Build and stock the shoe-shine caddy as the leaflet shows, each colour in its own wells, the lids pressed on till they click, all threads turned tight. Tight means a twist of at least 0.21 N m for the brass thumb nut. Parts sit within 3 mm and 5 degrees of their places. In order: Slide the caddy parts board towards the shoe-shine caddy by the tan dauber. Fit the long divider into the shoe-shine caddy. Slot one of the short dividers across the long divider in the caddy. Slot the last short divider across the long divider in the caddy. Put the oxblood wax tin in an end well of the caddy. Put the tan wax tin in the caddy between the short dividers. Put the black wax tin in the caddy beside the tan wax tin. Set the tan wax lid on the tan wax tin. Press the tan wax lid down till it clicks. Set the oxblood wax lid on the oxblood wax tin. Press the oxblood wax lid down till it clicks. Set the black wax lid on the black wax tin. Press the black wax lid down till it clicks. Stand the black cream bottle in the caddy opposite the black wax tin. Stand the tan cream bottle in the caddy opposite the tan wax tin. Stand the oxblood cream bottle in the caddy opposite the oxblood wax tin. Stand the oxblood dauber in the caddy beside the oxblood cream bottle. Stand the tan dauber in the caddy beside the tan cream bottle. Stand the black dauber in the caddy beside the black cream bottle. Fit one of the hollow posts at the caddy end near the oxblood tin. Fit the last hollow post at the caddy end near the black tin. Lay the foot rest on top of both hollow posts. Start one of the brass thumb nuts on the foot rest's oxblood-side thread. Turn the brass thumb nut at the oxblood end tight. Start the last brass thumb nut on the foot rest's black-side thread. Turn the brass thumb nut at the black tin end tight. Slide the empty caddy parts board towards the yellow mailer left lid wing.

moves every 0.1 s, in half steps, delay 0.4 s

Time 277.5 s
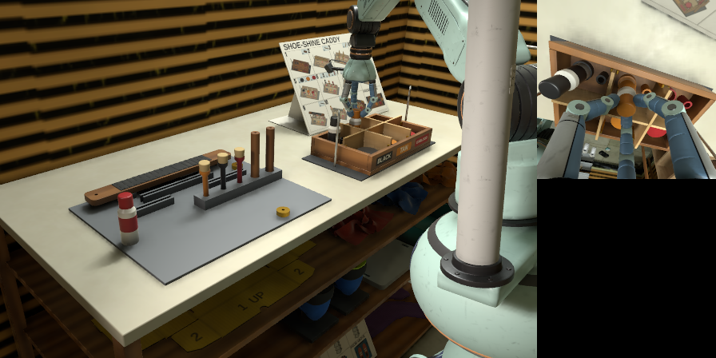C526 R566608588502600496584500555022t500480647i517510646m484509647e576509512

Rm499501500
hold
hold
R500482500
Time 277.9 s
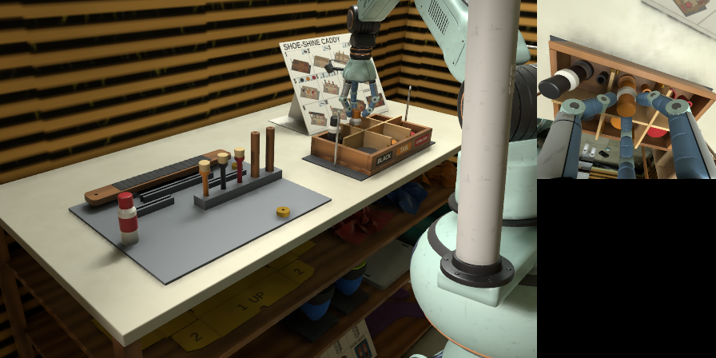C526 R566608588502600496584500555033t500476647i521512646m479512647e576509512

R500462500t500497500i503501500m498501500
R497444495
R488436487
R473436472i501501500
R458442457
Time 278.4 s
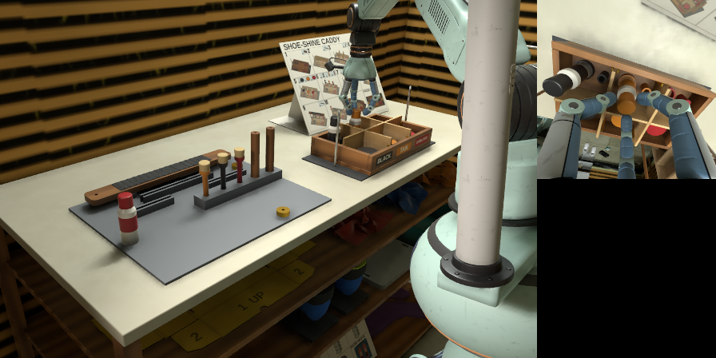C526 R566605588502600496584500555035t500475646i522513646m478513647e576508511

R443458441
R433476431500500500500
R427490426
R426500423
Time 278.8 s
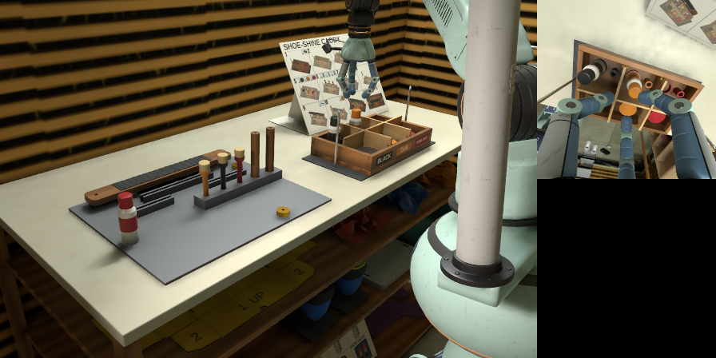C526 R563593585502600497584500555040t500472646i524514646m476514647e575501506

R426506423
R426508423
R426508423
R426506423
